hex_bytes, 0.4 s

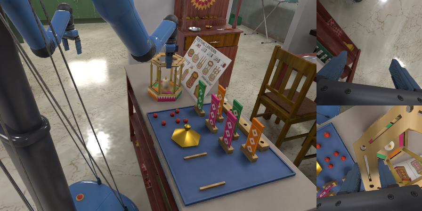R 70 499 1108, 0 100 0, -7 0 100, 38. L -501 490 1259, 0 100 0, -87 0 49, 94. Base. Camera 1535, 2 57 82, 100 -3 0

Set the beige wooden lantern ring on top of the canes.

805807855800800800BA4800800800800800800000800800800
